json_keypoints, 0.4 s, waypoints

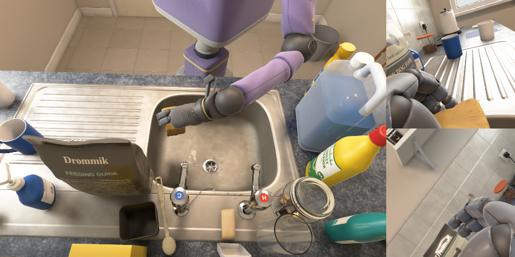R 407 -68 1285, 3 100 5, 100 -2 -8, 83, tips 17 -11 104, 26 92 107, 7 92 107. L 478 299 982, 1 -47 -88, -93 33 -18, 40, tips 17 -11 106, 26 -67 106, 7 -67 106. Camera 685 590 1521, -36 -35 -86, -72 69 2
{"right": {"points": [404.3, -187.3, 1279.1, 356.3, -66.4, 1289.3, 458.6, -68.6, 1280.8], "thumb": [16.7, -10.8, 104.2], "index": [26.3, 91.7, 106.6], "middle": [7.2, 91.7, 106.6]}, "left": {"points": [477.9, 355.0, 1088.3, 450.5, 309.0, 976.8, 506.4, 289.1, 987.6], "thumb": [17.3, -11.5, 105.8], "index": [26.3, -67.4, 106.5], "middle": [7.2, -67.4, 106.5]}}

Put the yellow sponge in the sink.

{"right": {"points": [404.2, -187.2, 1279.1, 356.2, -66.2, 1289.3, 458.4, -68.5, 1280.8]}, "left": {"points": [474.1, 364.0, 1021.5, 453.5, 314.6, 911.8, 495.0, 300.0, 919.6], "thumb": [17.4, -17.7, 105.8], "index": [26.3, -63.6, 106.5], "middle": [7.2, -64.4, 105.8]}}
